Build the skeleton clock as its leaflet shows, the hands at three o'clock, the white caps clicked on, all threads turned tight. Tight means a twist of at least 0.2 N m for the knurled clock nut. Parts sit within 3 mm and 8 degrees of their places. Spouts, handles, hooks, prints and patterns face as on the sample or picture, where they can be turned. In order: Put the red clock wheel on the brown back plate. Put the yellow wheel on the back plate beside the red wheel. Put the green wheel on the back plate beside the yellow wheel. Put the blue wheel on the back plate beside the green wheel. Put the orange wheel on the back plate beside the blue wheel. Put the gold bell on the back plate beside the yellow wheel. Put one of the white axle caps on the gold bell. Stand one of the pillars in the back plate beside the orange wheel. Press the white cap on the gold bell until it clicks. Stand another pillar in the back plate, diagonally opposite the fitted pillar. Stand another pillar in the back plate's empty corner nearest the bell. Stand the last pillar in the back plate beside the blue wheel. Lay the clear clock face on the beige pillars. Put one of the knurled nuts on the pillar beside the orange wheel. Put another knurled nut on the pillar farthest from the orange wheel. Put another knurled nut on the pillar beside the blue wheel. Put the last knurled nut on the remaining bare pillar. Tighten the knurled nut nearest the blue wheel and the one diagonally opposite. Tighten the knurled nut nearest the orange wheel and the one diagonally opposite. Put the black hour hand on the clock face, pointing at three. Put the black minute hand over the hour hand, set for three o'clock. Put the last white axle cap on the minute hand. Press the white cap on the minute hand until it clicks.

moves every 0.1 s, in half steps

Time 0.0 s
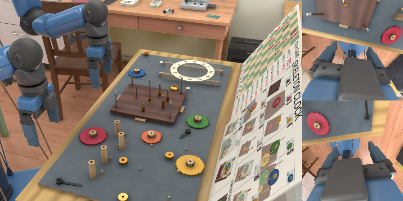C534 R431645421500600500474500403094e357612439 L460645491500600500475500403094e396609533

L500500500500500500460
L500494500498500495460
L503484499497500486460
L504478499496500482500
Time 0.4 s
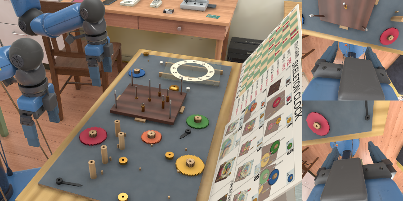C534 R431645421500600500474500403094e357612439 L460642491507600498475500403080e394610534

L504476499496500482460
L503482499497500486472
L502492501498500493500
hold
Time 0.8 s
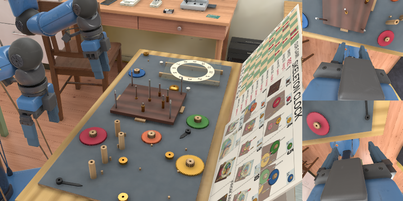C534 R430645421500600500474500403094e357612439 L461639491515599496474500403045e391611536

hold
hold
hold
B500501500
B503507499
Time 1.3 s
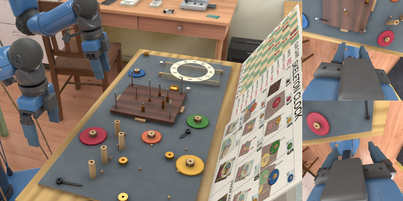C534 R431645421500600500474500403094e357612439 L461639491515599496474500403045e391611536

B509519498
B515532496
B520542495
B523549494
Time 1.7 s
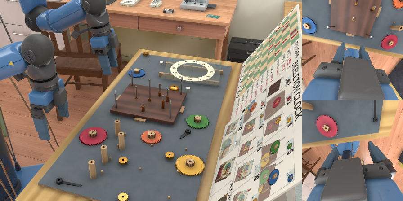C534 R438645430501600500473500404094e365612450 L469639499516599496473501404045e400611546

B525553493
B526553492
L497500501 B528550490
B525545492
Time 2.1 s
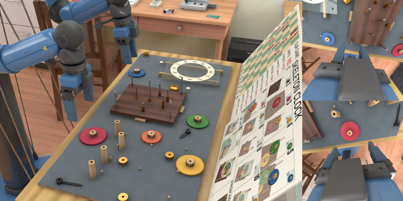C534 R452644448501600500471500404094e382612469 L485638517516599495471500404045e419611565

B519538496
B513529498
B506518499
hold
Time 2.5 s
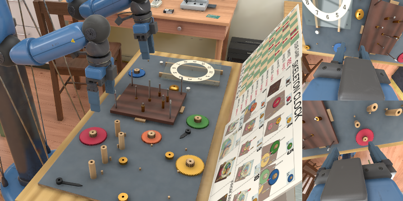C534 R465645460500600499470499405094e392612480 L499640528514599495470499405045e430611576

hold
hold
hold
hold
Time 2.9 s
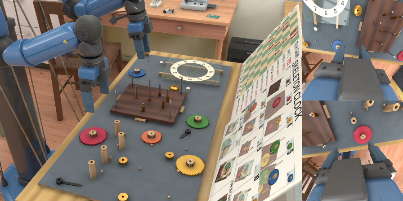C534 R461644457501600500470501405094e391612480 L494638526516599496470501405045e429611575

hold
hold
hold
hold
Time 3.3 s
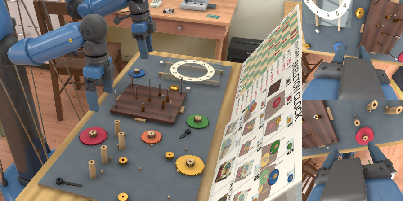C534 R463644459500600500470500405094e392612480 L497639528515599495470500405045e429611576

hold
R498512489499500497460 L494514517503510503492
R495524479499500496460 L486530539505518508500
R487538466499500496460 L474544561505522510500
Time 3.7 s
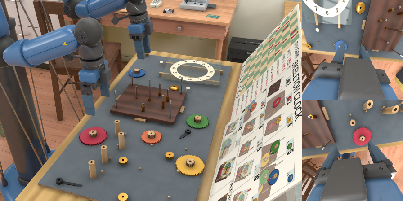C534 R461647455503600500470500405094e389612480 L494642531512599497464501407045e427611578

R480550456497500497500 L465556573503522510500
R481556459498500495500 L465570566504522508500
R486556469498500495460 L473576552505522508500
R496544482498500495468 L485564531505522508500
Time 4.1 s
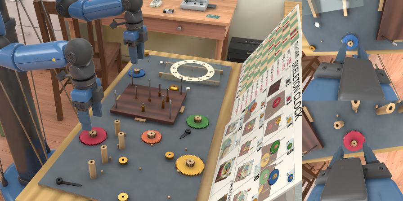C534 R457658447506600499470501405055e384612482 L486656545505600498448501415037e417612585

R503530492498500495500 L497548514505520508500
R506520500 L504532506502512505500
R506512502 L504518501501506503500
R503506503
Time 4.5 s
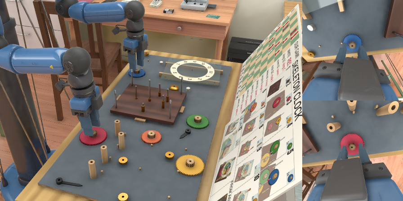C534 R457663446508600498470500405037e382612483 L486663546501600500439500421037e417612585

hold
hold
L504504501
hold
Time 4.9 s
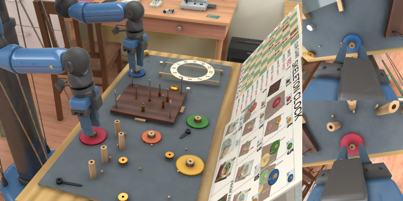C534 R457663446508600498470500405037e382612483 L485663546501600500439501421037e417612585

hold
L505504504
R505504504 L507506505
R507504505 L507506505
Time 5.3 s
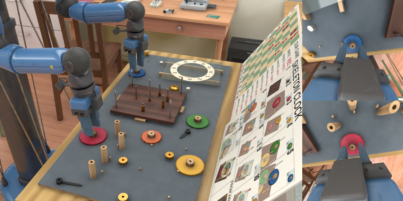C534 R457663446508600498470500405037e382612483 L486663547501600500439501421037e417612585

hold
L504504501
R504504501
hold
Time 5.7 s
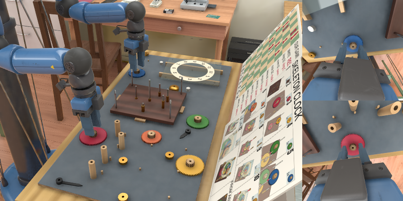C534 R458663446508600498470500405037e383612483 L486663547501600500439501421037e417612585

R504508501 L502510501499500502500
R502518501 L500520500
R501524503 L500526500
R503524503 L502524501
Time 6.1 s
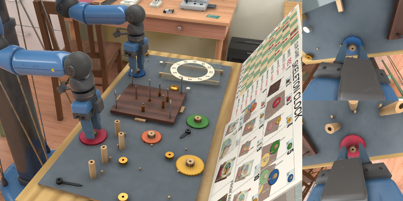C534 R458667446508600498470500405037e382612483 L486667547500600500439500421037e417612585

R504518501 L504518501
hold
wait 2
L501504503
R501504503500502500463 L501504503499500502463
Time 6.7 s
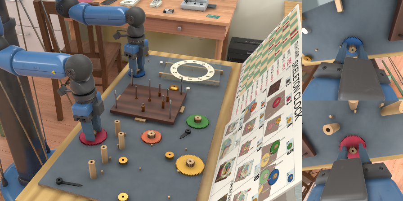C534 R458668446508600498470500405037e382612483 L486668547500600500439500421037e417612585

hold
L504504501
R504502501
hold
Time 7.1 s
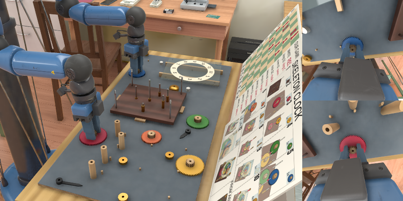C534 R458668446509600498469500405020e382612483 L486668547499600500439499421019e417612585

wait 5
L502504501
hold
hold
R504482501500496500500
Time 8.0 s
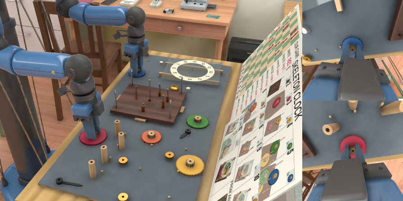C534 R458668446508600498470500405020e382612483 L486668547499600500439499421019e417612585

R503456503500492500500
R505430504499490502500
R509414512499488502500
R524418534500488500500
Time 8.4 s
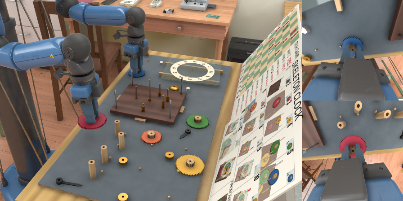C534 R459651448509600498478500403020e384612482 L486668547499600500439499421019e417612585

R540434559500488500500
R552458579501488503500
R559478589501488503500
R562490593502488501500
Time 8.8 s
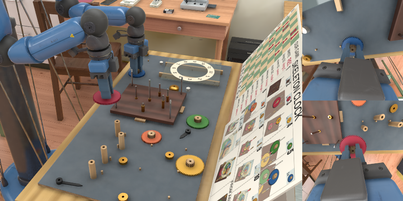C534 R470642466508600498487499401020e392612481 L486668547499600500439499421019e417612585

R562498593503490499500
R562502593500490500500
R562506593500488500500
R560516588503488499500
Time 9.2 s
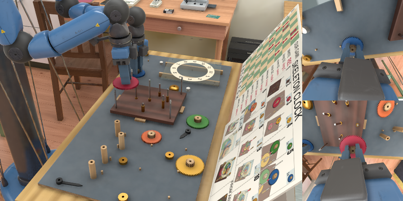C534 R483642486509600499496500400020e404610483 L486668547499600500439499421019e417612585

R552526579503488499500
R535534551500490500500
R516536521500492500500
R507528505
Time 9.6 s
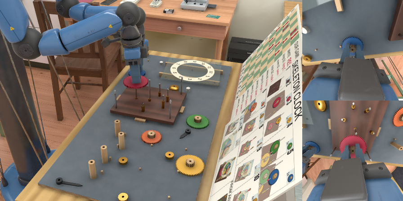C534 R489648495509600500503500400020e409608486 L486668547499600500439499421019e417612585

R504518501
R502510501
R504506501500498500500
hold
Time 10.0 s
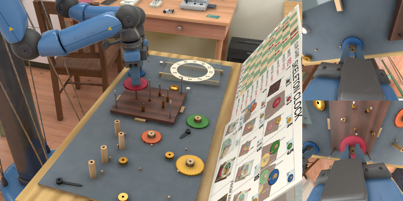C534 R489649495509600500504500400020e409608486 L486668547499600500439499421019e417612585

hold
R504514501
R502520501
R502516501
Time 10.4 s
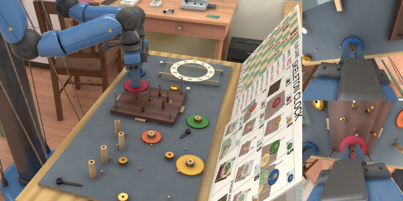C534 R489651495509600500504500400020e408609486 L486668547499600500439499421019e417612585

hold
hold
hold
R504520501
R504536501
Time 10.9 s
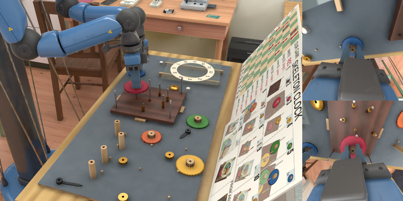C534 R489653495509600500504500400020e408609486 L486668547499600500439499421019e417612585

R504546501
R504548501
R502538501
R502524501
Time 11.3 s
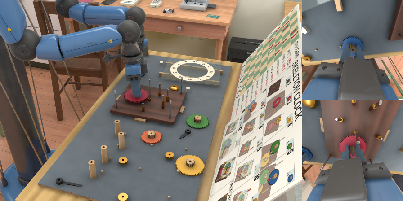C534 R489662494509600500504500400020e407609485 L486668547499600500439499421019e417612585

hold
hold
R504504501
hold
R504504501500500500511
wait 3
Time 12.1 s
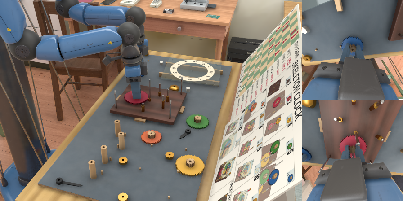C534 R489663494509600501504500400022e407609485 L486668547499600500439499421019e417612585

hold
hold
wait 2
R504484501500502500506
R504462501499504497500
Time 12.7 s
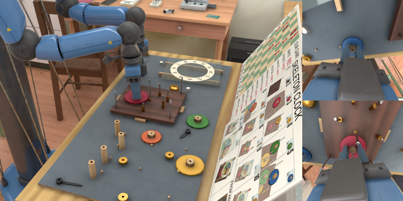C534 R489661494509600501503500400031e407609485 L486668547499600500439499421019e417612585

R504436501498504495500
R508418496498506495500
R520420475498508493500
R533436450498510493500
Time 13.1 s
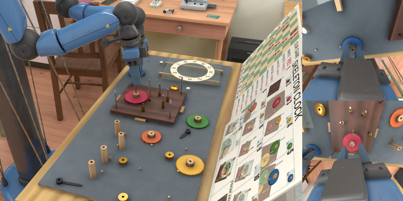C534 R490644492514599498498499400037e408609485 L486668547499600500439499421019e417612585

R545466429498510493500
R551496412498508493500
R552516408496508492500
R554524411497508490500
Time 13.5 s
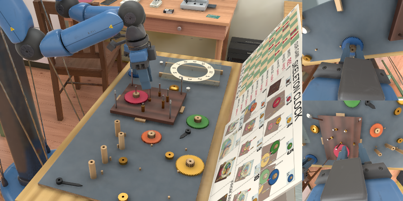C534 R500641473520598496491498400037e414607481 L486668547499600500439500421019e417612585

R554528411497508490500
R552530410497508490500
R554530411499508491500
R554532411499510491500
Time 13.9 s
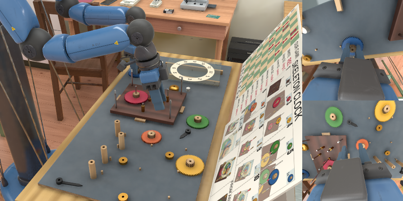C534 R511646453526596494485498401037e421604475 L486668547499600500439499421019e417612585

R552532410497510490500
R552532410497508490500
R554530411499508491500
R553530413500508489500
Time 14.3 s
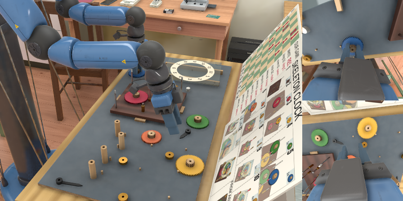C534 R521653433531594491478498402037e430598466 L486668547499600500439499421019e417612585

R549530418500508489500
R544530426499508491500
R533530450499508491500
R520528475499508491500
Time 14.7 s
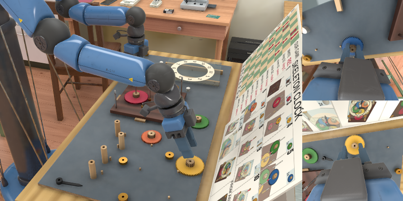C534 R530658417538592489472500404037e439590458 L486668547499600500439500421019e417612585

R509522493498506493500
R504514499
R503510503
hold
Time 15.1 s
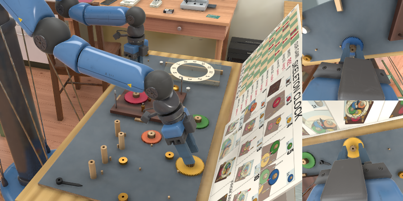C534 R530661415540591487470500405037e439589457 L486668547499600500439499421019e417612585

hold
hold
hold
R504516501
R504528501
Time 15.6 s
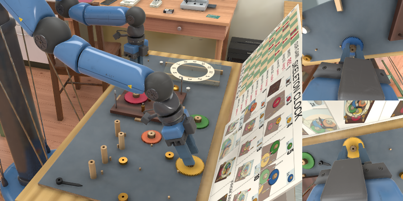C534 R530663416540591487470500405037e439589457 L486668547499600500439499421019e417612585

R504528501
R504524501
R504516501
hold
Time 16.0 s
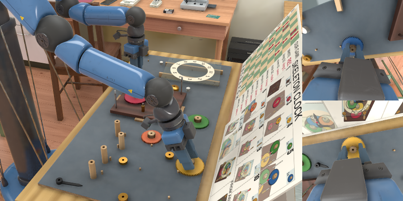C534 R530667416540591487470500405037e440588457 L486668547499600500439500421019e417612585

hold
R504502501500500500463
hold
hold
hold
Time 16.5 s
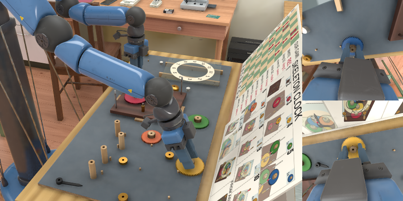C534 R530666416540591487470500405026e440588457 L486668547499600500439499421019e417612585

hold
hold
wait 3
R504506499
hold
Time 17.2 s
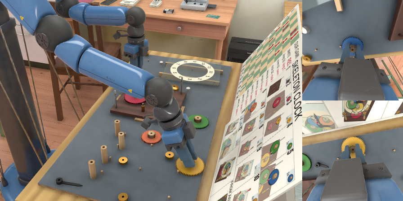C534 R530666416540591487470500405020e440588457 L486668547499600500439499421019e417612585

hold
R504488499500496500500
R504466501500494500500
R500442513500492500500
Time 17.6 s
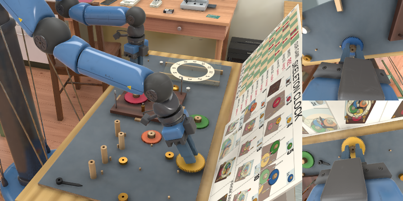C534 R530661416541591488473500404020e439589457 L486668547499600500439500421019e417612585

R492428529499490502500
R484432551499490502500
R475446574502492501500
R471462587502492501500
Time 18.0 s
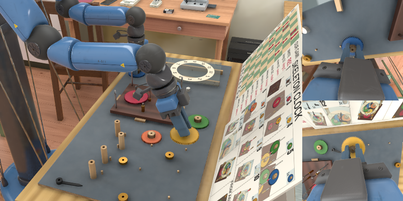C534 R525646428541591491479500402020e430597463 L486668547499600500439500421019e417612585

R469474593499490502500
R465482596499490502500
R465488598502490501500
R465490598502490501500
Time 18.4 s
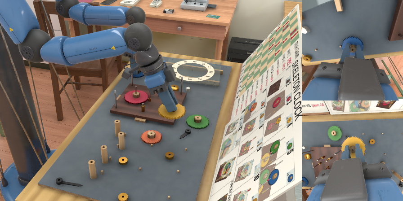C534 R517641449542591495487500401020e420604473 L486668547499600500439499421019e417612585

R467490597500490500500
R466490598500490500500
R465490598502490501500
R465488596502490501500
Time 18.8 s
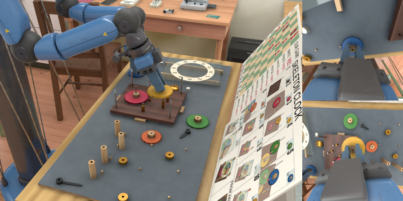C534 R509638471542591498494500400020e411608480 L486668547499600500439499421019e417612585

R466490594499490502500
R470494589499490502500
R474498578500490500500
R484512551502492501500
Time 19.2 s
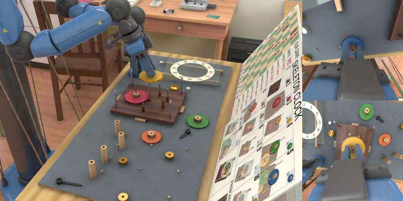C534 R502636489542591500502500400020e405609484 L486668547499600500439499421019e417612585

R493522525502494501500
R501522509500496500500
R503516503
hold
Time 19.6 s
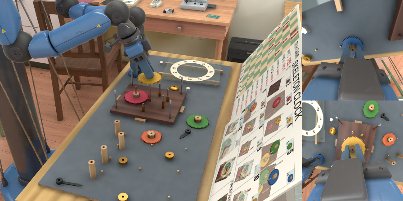C534 R501639491542591501504500400020e403610484 L486668547499600500439500421019e417612585

hold
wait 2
R506512502
R506520502
R504516501
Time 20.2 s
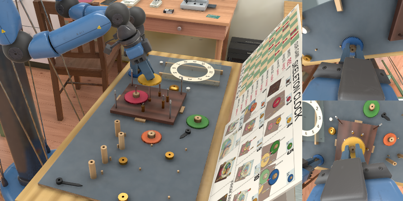C534 R501641491542591501504500400020e402610484 L486668547499600500439500421019e417612585

hold
hold
hold
hold
R504518501
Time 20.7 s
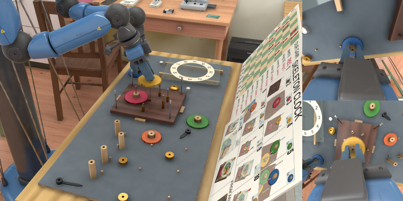C534 R501642491542591502504500400020e402610484 L486668547499600500439499421019e417612585

R504536501
R504554501
R504566501
R504562501
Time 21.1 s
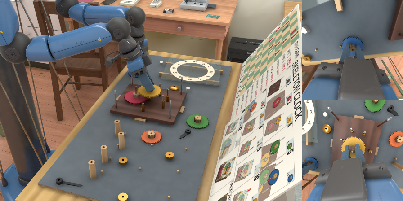C534 R501654491542591501504500400020e400610484 L486668547499600500439500421019e417612585

R504550501
R504534501
R502522501
R502512501
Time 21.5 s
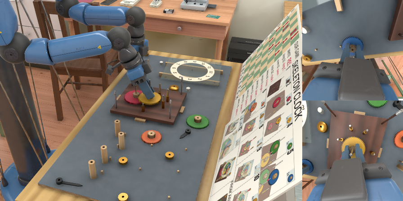C534 R501660491543590501504500400020e399611484 L486668547499600500439499421019e417612585

hold
hold
R504506501500500500511
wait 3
R504506501
